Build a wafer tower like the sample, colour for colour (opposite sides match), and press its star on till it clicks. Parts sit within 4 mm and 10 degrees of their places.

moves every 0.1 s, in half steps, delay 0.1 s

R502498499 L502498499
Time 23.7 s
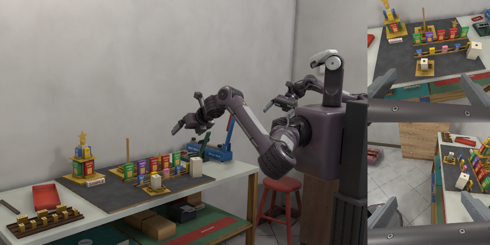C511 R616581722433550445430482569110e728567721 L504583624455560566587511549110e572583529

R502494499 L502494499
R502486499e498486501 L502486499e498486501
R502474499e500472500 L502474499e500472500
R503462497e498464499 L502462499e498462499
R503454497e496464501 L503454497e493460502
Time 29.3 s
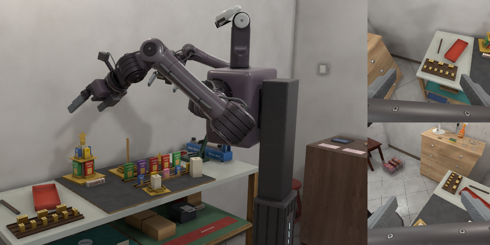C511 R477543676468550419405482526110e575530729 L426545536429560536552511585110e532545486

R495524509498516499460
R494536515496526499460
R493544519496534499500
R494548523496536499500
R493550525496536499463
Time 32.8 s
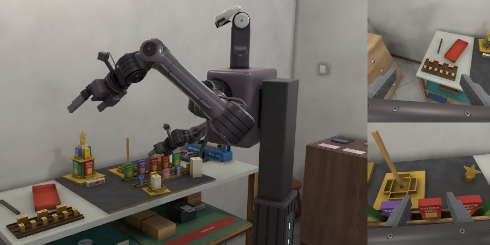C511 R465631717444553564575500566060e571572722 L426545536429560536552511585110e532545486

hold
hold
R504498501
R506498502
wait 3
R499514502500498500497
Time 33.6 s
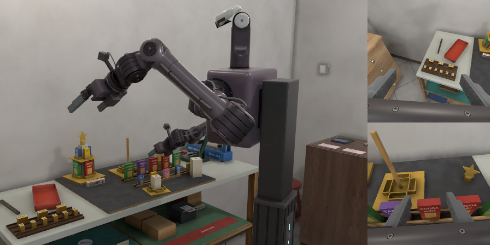C511 R466631717444553564575500566060e571572722 L426545536429560536552511585110e532545486

R495530505500498500496
R494534507
R495530509
R498524506
R499516504500500500497
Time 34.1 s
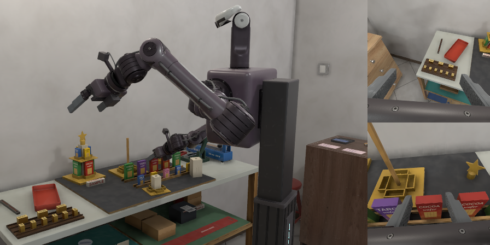C511 R464639719443553563574500567056e568574721 L426545536429560536552511585110e532545486

R501508502
R501504502498500499497
hold
R502500501500500500497
hold
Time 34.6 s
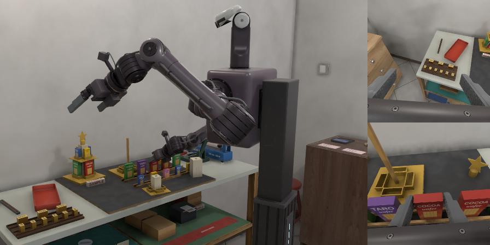C511 R464641719444554563574500567047e568575720 L426545536429560536552511585110e532545486

R502498499499500502497
hold
hold
R502478501500500500497
R501456502
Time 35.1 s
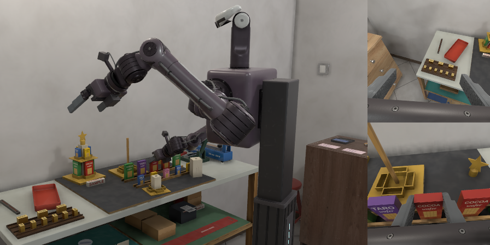C511 R464640719443553563574500567045e569574721 L426545536429560536552511585110e532545486

R497440503
R488430505
R473418507
R464410511500502500500
R462408510
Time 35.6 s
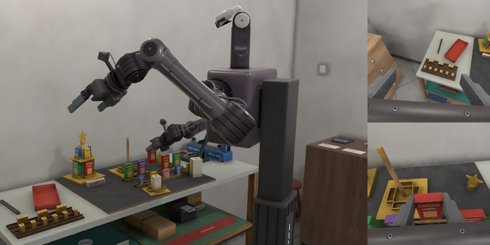C511 R459621720443553563575500567044e571576720 L426545536429560536552511585110e532545486

R460406510500502500500
R460404512
R457406515
R447418519500502500500
R434430522
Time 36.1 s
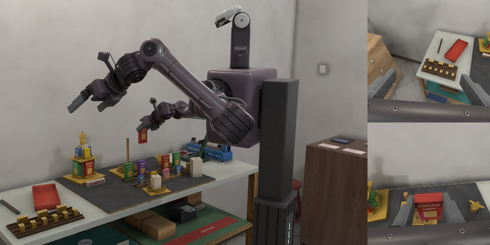C511 R445594724445554564576500565044e560584712 L426545536429560536552511585110e532545486

R419454524501502502500
R413484524501502502500
R428522520
R455554515e468486489
R481576509
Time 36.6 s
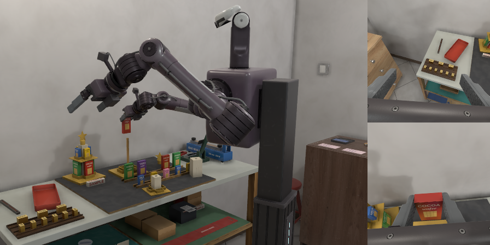C511 R424595730446554565577500564044e543577709 L425546536429560536552511585110e532545486

R499586504
R506592502
R504594501
R504592501
R504588499
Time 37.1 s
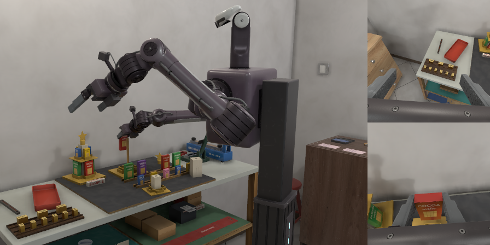C511 R424620730445553565577500564044e543579707 L426545536429560536552511585110e532545486

R504572499
R504550499
R504524499
hold
hold
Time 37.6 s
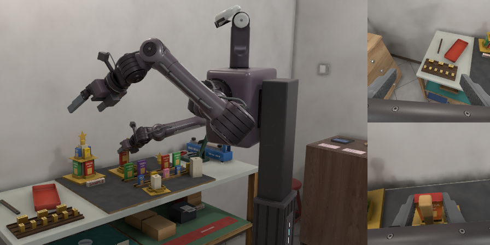C511 R424632730445553565576500564044e541581705 L426545536429560536552511585110e532545486

R504500501
R504504501
R504506501
R504508499
R504512501
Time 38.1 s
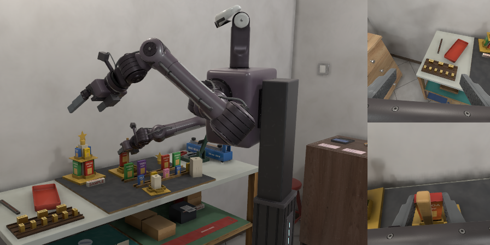C511 R424634730445553565576500565044e541581705 L426545536429560536552511585110e532545486

R504516501
R502516501
R502514499
R502508499
hold
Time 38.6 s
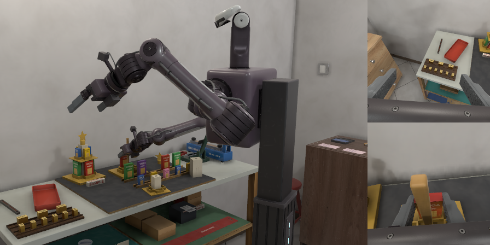C511 R424638730445553565576500564044e541582703 L426545536429560536552511585110e532545486

hold
R504498501500500500515
hold
hold
hold
hold
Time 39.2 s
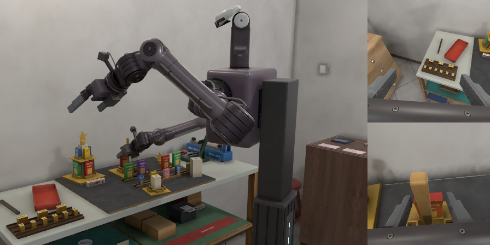C511 R424638730446553565576500564059e541582703 L426545536429560536552511585110e532545486

R502500501
hold
hold
hold
hold
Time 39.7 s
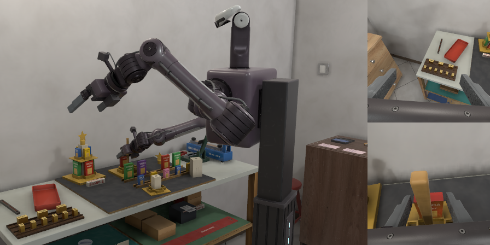C511 R424638730445553565576500564059e540582703 L426545536429560536552511585110e532545486

R511482490
R520464479500498500506
R530446467500488500500
R538436458498476499500
R555442459498470499500e580498542
